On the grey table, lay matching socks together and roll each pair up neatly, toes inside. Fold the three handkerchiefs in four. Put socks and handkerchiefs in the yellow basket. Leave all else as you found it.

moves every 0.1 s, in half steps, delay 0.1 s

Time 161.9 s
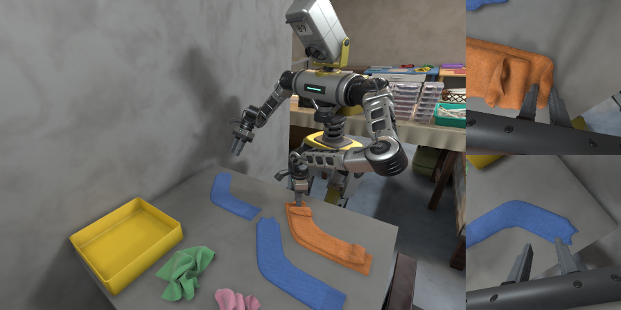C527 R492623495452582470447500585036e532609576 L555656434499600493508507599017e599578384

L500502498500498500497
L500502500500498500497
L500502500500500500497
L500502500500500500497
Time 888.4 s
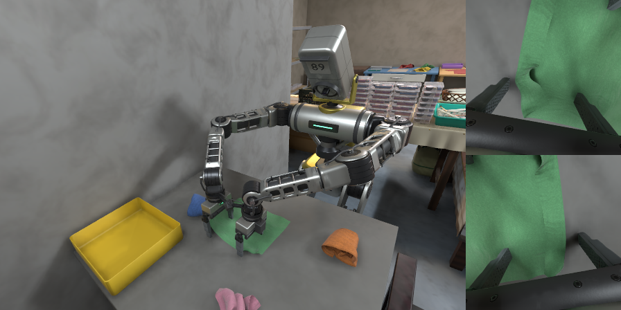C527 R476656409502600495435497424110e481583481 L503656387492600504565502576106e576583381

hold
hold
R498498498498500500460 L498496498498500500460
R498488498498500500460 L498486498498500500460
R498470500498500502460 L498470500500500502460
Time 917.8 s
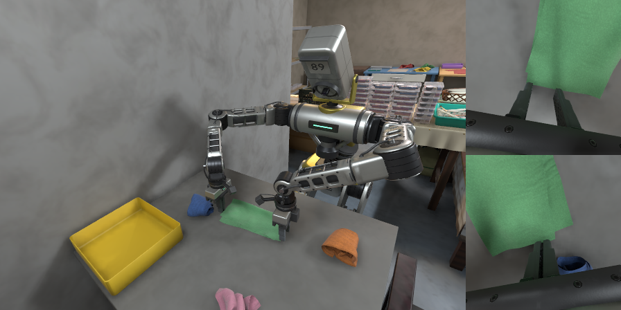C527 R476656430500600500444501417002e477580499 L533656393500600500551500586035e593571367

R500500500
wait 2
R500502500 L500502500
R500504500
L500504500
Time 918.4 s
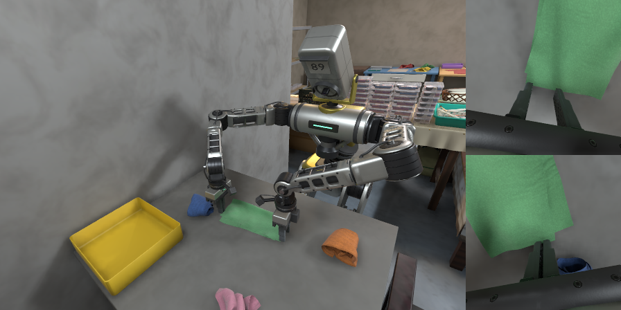C527 R476656430500600500444500417002e477581499 L533656393500600500551500586035e593571367

R500502500
R500502500
R500504500
L500502500
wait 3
R498504498
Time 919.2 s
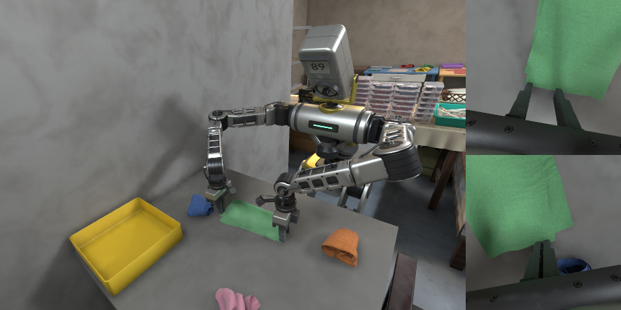C527 R476657430500600500444500417002e477581499 L533657393500600500551500586035e593571367

R497504494500498500500
R497504490500496500500 L500502500
R497504490500494500500 L500504500
R497506490500494500500
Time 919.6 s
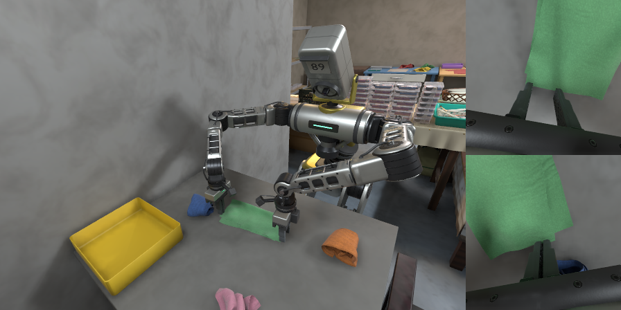C527 R475657429500600500446500416002e477581498 L533657393500600500551500586035e593571367

R495506487500494500500
R495506487
R495504489500496500500
R497504490500494500500
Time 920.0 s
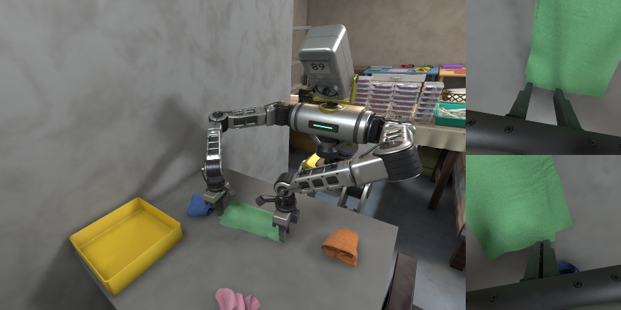C527 R475657427500600500448500414002e478581496 L533657393500600500551500586035e593571367

R497504490 L500502500
R497504490500496500500
R497504490500494500500
hold
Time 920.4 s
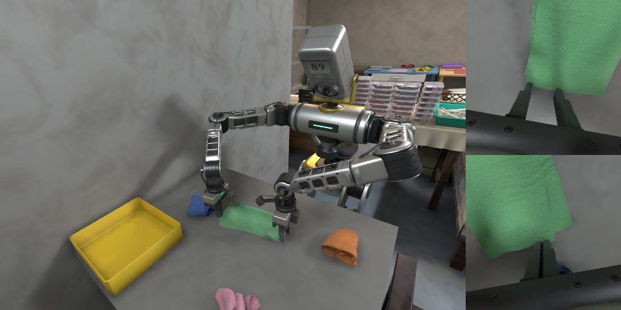C527 R474657425500600500452500412002e478582494 L533657393500600500551500586035e593571367

R498504496
hold
hold
R500496500 L500492500
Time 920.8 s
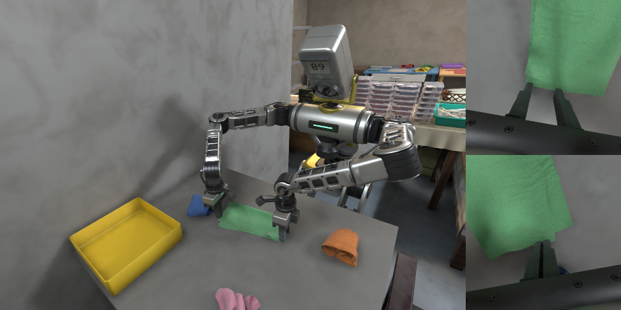C527 R474657424500600500453500412002e478582493 L533657393500600500551500586035e593571367

R500486502 L502480500
R498470502500504500500 L502462496500500502500
R498460502498508500500 L505450494501502506500
R498462500494514499500 L507446491503504510500
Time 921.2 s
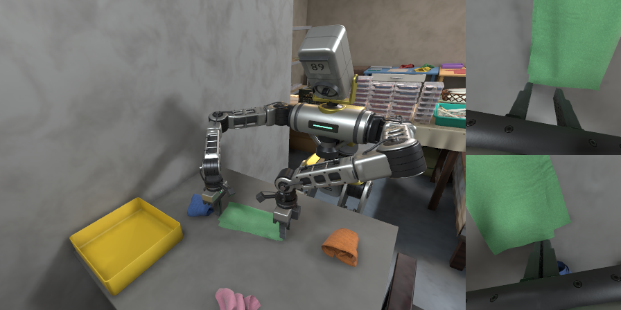C527 R473652424500600500451500413002e478581494 L534651393499600500551500586035e595569367

R500470502490520497500 L509452487503506514500
R502476502488522497500 L508456481504508519500e552478481
R504478502488524497500 L509458475504508519500
R504480502488524497500 L511460471504506519500
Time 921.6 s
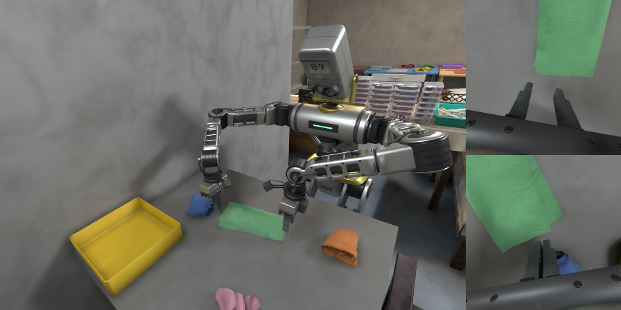C527 R473647425501600494441496420002e477578499 L535642390489599503554504584035e604564363

R504482502490524497500 L511462465504506519500
R504484504490524497500 L512466461504508519500
R506486505488524497500e501492530 L514468455504508519500
R506488505488524497500 L515472449504506519500e565508488
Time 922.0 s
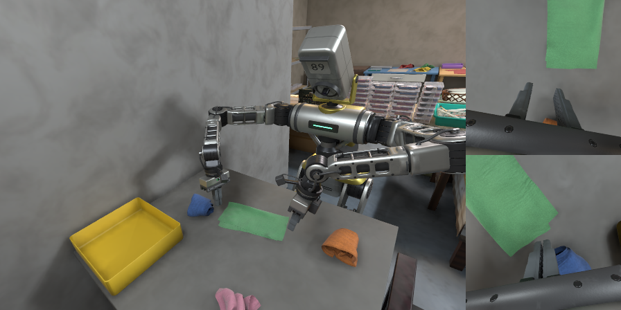C527 R474642425502599484426491434002e477578504 L538633382474596507558510581035e618563359

R508490505488524497500 L515476445504506519500
R508492505488524497500 L516482441504508519500
R509498507490522497500 L518490439504508517500
R508498505492516497500 L513494451503504512500
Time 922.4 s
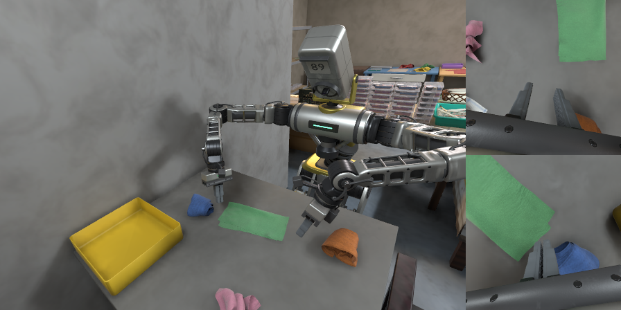C527 R476640426500597476416487448002e477576511 L541628371463592511561515578035e632566356

R504500502496512500500 L509498469501502508500
R500500502498506500500
L500500496
L500500500
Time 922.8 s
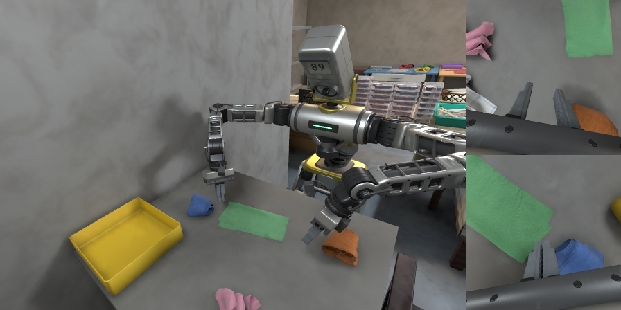C527 R477640427499596473411486456002e477577513 L543627364457589514561518577035e639570356

hold
R502500500500500500540
R504500498502502500540
R510500497502508498540
R521502494504516498521
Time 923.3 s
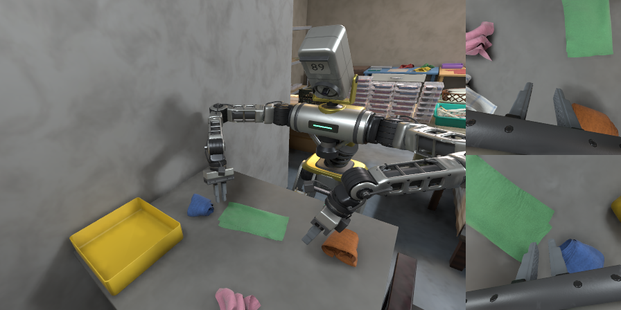C527 R477640427499596473411487457033e477577513 L543627364457589513561518577035e638570356

R529502493506522497500
R531500489506524497500
R531500489506524497500
R531502491508524497500
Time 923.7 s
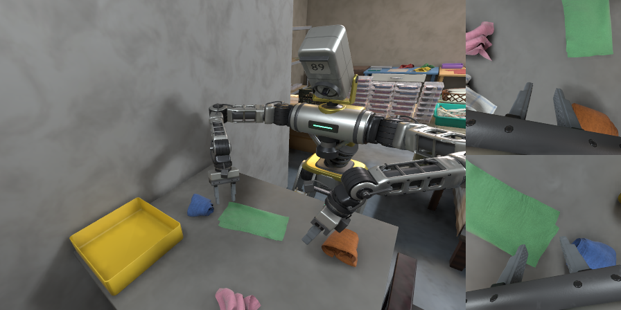C527 R482640425497597477405490470054e477576509 L543627364457589513561518577035e638569356

R529504491509524495500
R527504491507524495500
R527504491506524497500
R527504491506524497500
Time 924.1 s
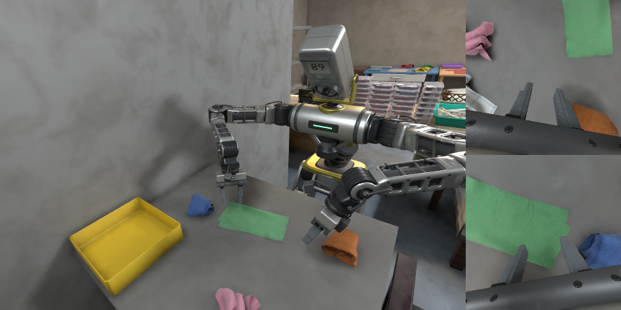C527 R489641423497598483401494487054e477575503 L543627364457589513561518577035e638569356

R525506490506524497500
R525506490508524497500
R525506490509524495500
R523508490507524495500
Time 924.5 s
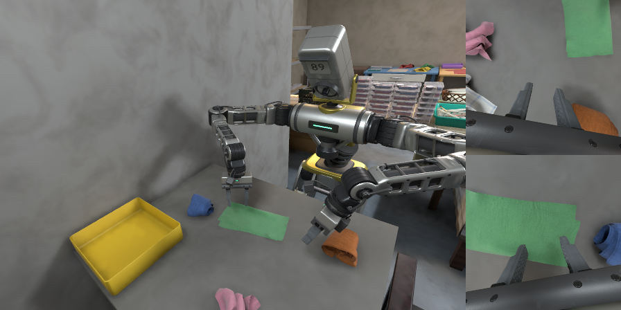C527 R494642422496599488400496502054e478575496 L543627364457589513561518577035e638569356

R521508492506524497500
R521508492506524497500
R521508492506526497500
R521510490506524497500
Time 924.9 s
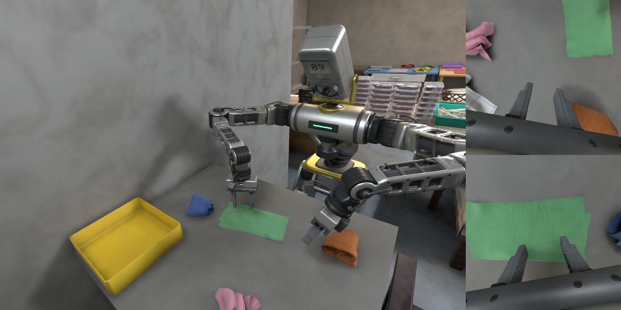C527 R499644419498600495403499523054e479576490 L543627364457589513561518577035e638569356

R521512490506522497500e507496475
R519518492506518497500e507504475
R517522492504512498500e506510477
R517536492e504520484
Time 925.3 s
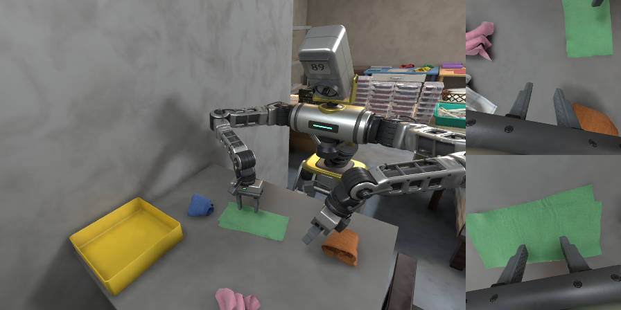C527 R504646417500600500408500538054e480576484 L543627364457589513561518577035e638570356

R515546491e503522486
R511540495e503518488
R506524497e503510492
R502512498e500504498
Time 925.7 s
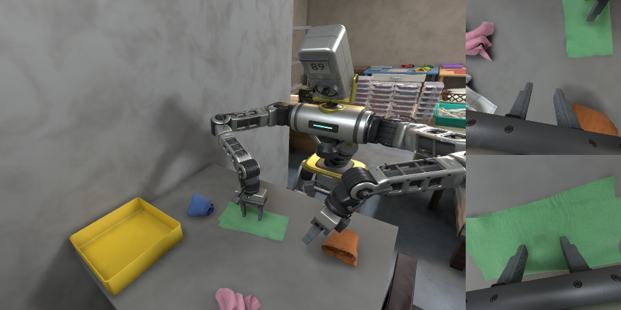C527 R507654416500600501409500541054e481580480 L543627364457589513561518577035e638569356

hold
hold
hold
R500500500
R500504500
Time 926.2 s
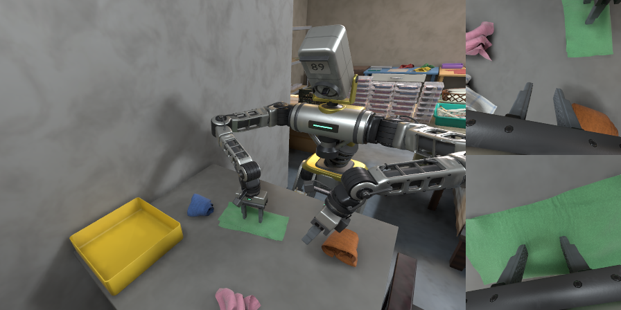C527 R507656416500600500409500540054e481581480 L543627364457589513561518577035e638569356

R500506500
R502508500
R502508500
hold
hold
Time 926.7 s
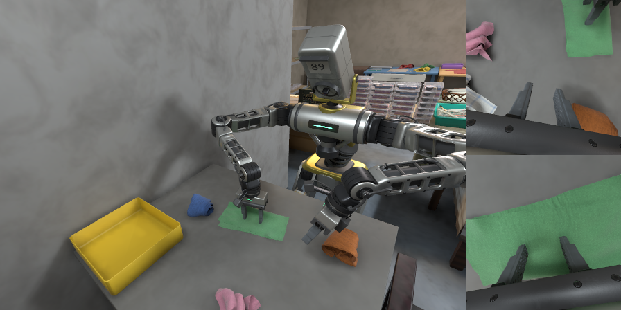C527 R507657416500600500409500540054e481581480 L543627364457589513561518577035e638569356

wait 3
R500508500500500500497
R500506500
R500506502500500500497
hold
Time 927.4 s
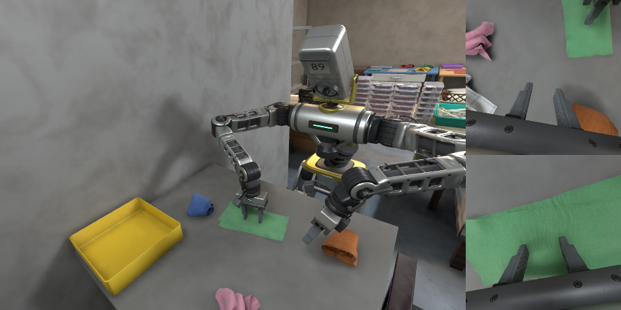C527 R507657415500600500409500540051e481581480 L543627364457589513561518577035e638569356

R500506502500500500497
hold
R500506502502500498497
hold
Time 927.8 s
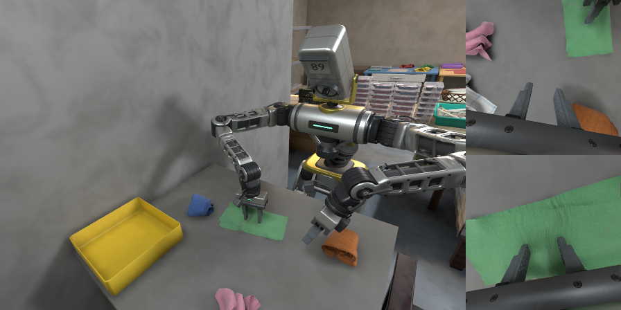C527 R507657416500600500409500540043e481581480 L543627364457589513561518577035e638569356

R500506502500500500497
hold
R502508502500500500497
hold
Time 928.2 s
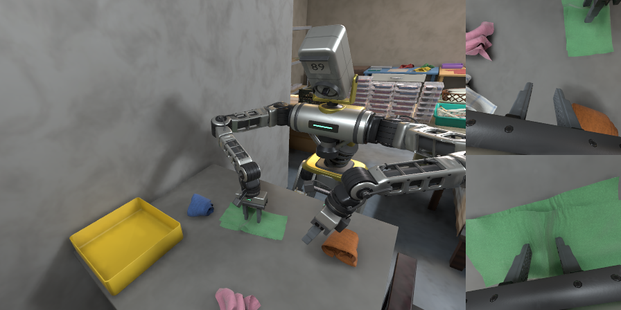C527 R507657416500600500409500540038e481581480 L543627364457589513561518577035e638569356

R502506502502500498497
hold
R500508502500500500497
hold
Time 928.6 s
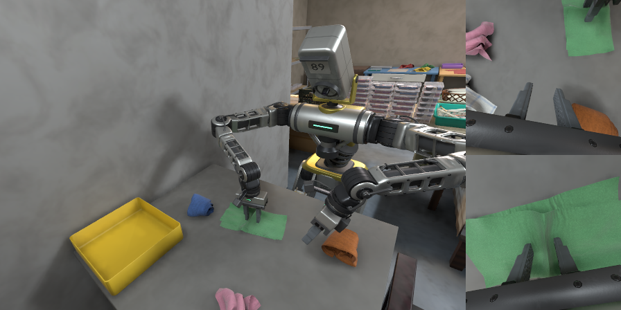C527 R507657416500600500409500540035e481581480 L543627364457589513561518577035e638569356

R500506502500500500497
hold
R500508502502500498497
hold
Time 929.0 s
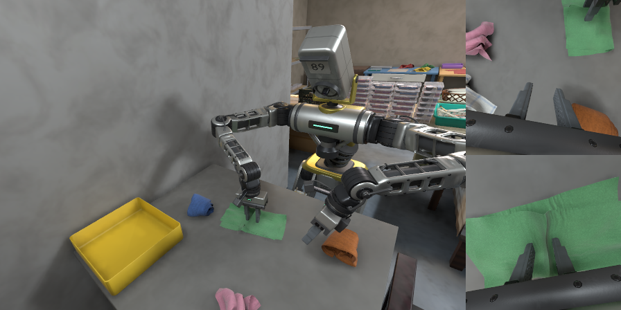C527 R507657416500600500409500540030e481581480 L543627364457589513561518577035e638569356

R500506500500500500497
hold
R502506502500500500497
hold
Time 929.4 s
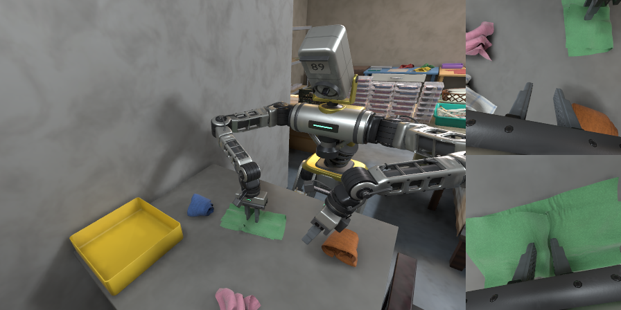C527 R507657415500600500409500540021e481582480 L543627364457589513561518577035e638569356

R500506502500500500497
hold
R500506502502500498497
hold
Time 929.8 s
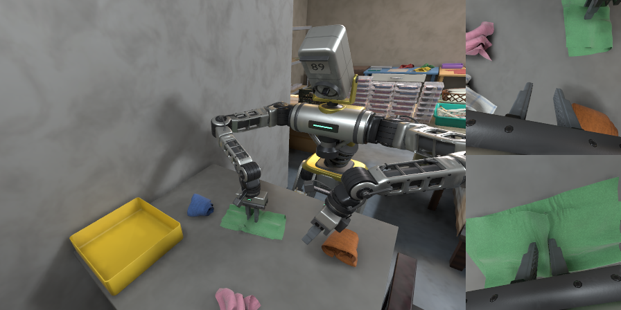C527 R507657416500600499409500540019e481582480 L543627364457589513561518577035e638569356

R500506502500500500497
hold
R500508502500500500497
hold
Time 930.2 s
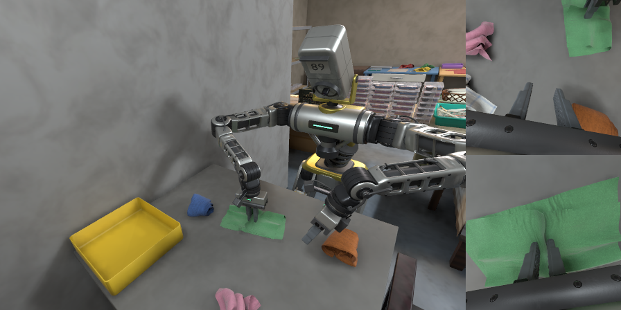C527 R507657416500600500409500540011e481582480 L543627364457589513561518577035e638569356

R500506502502500500497
hold
R502506500500500500497
hold
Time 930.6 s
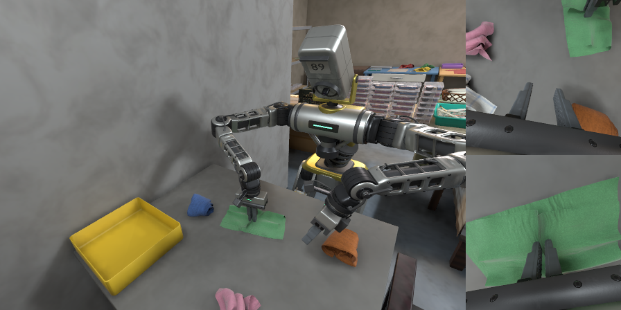C527 R507657416500600500409500540002e481582480 L543627364457589513561518577035e638569356

hold
R500506502
hold
hold
hold
R500508502
hold
hold
R500506502
hold
hold
hold
hold
R500508502
hold
hold
R500506502
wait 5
R500508502502500498526
R500506502
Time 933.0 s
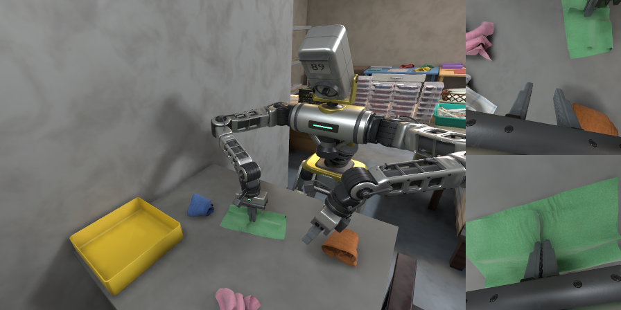C527 R507657416500600500409500540002e481582480 L543627364457589513561518577035e638569356

hold
R500506502
hold
hold
R500506502500500500500
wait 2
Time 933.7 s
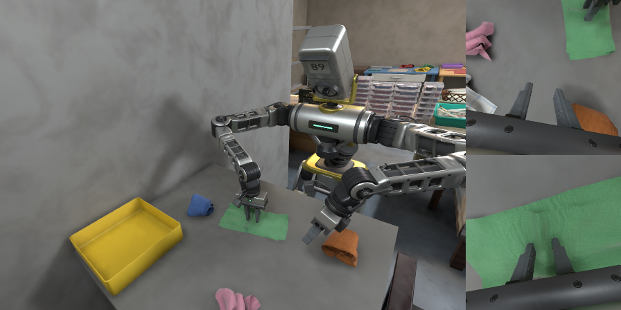C527 R507657415500600500409500540028e481582480 L543627364457589513561518577035e638569356

R500504502500500500530
hold
hold
hold
